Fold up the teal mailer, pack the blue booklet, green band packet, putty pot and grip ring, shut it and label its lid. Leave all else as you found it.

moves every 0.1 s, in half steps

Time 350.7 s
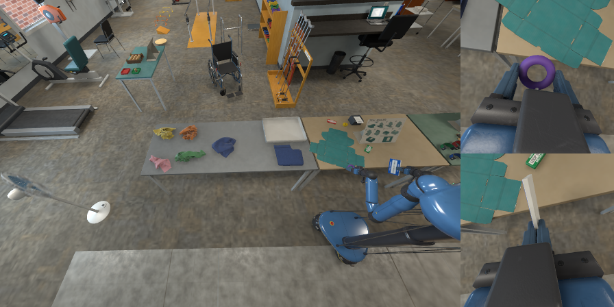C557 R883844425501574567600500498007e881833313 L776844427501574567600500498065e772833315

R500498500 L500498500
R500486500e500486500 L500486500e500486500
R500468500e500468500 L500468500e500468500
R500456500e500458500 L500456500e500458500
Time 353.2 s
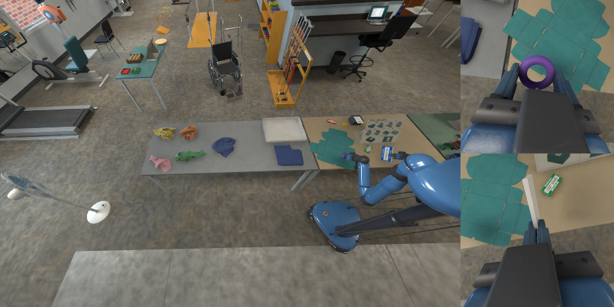C557 R872832455500574567600500500007e870821346 L764831456500574567600500499065e762821346

B542515503
B541515503
B540514503
B538513503
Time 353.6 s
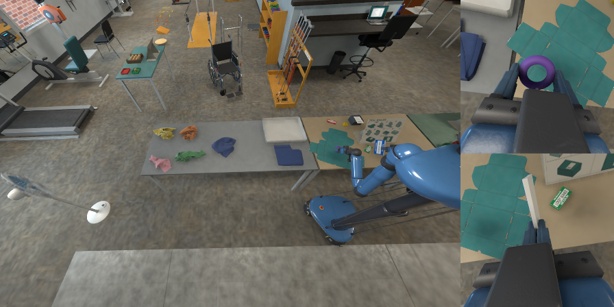C557 R863832477500575567600500501007e864821365 L756832476499574567600500500065e756821364

B535512502
B532511502
B529510502
B524509502
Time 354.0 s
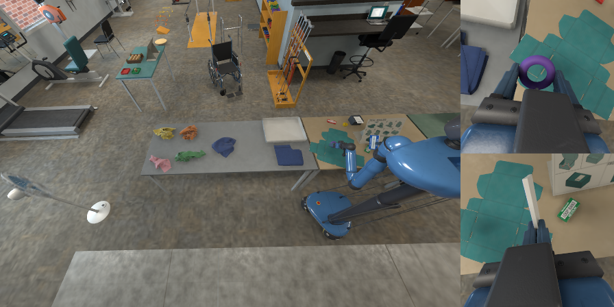C557 R858832490499575567600500501007e859821379 L751832489499574567600500501065e750821378

B519507501
B515505501
B510503501
hold
